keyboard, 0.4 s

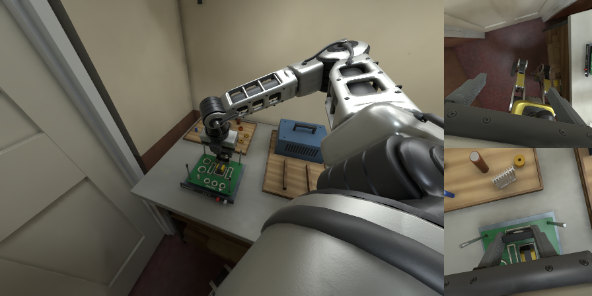R 3 376 397, 12 94 32, 94 0 -34, 49. L -305 83 -34, 0 100 0, 74 0 68, 110. Base. Head -42 42. Camera 449, 0 67 75, 100 0 0

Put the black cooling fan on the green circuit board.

R> f8 w1 x4
